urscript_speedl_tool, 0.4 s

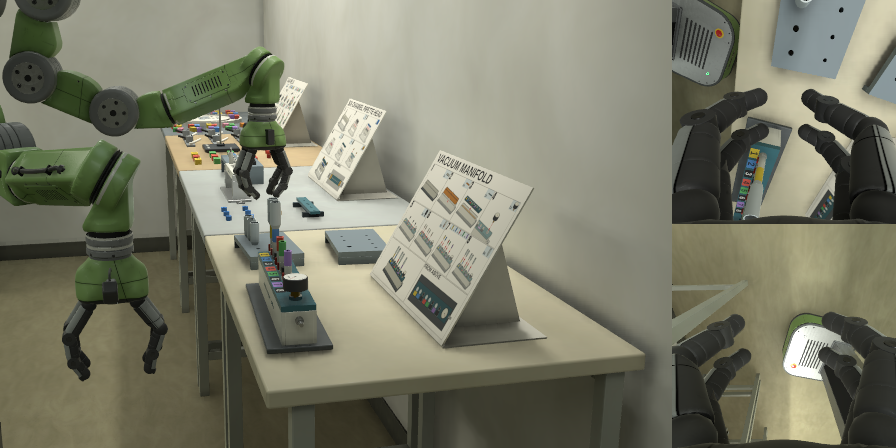R -292 449 1075, 0 100 0, -97 0 -25, 68, tips 18 -42 146, 18 42 146, -18 42 146, -18 -42 147. L -153 357 1782, -1 100 -1, 89 1 45, 29, tips 19 23 147, 18 -23 147, -18 -22 146, -18 22 146. Base. Camera 1384, 0 23 97, 100 0 0

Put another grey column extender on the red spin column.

speedl(in_tool([0.000, 0.000, 0.000, 0.00, 0.00, 0.00]), a=5) # right
rq_move(117) # right
set_thumb([0.000, 0.000, 0.000]) # right
set_index([0.000, 0.000, 0.000]) # right
set_middle([0.000, 0.000, 0.000]) # right
set_ring([0.000, 0.000, 0.000]) # right
speedl(in_tool([0.185, 0.045, 0.103, 0.00, 0.00, 0.00]), a=5) # left
rq_move(196) # left
set_thumb([0.000, 0.000, 0.000]) # left
set_index([0.000, 0.000, 0.000]) # left
set_middle([0.000, 0.000, 0.000]) # left
set_ring([0.000, 0.000, 0.000]) # left
set_base([0.000, 0.000, 0.000])
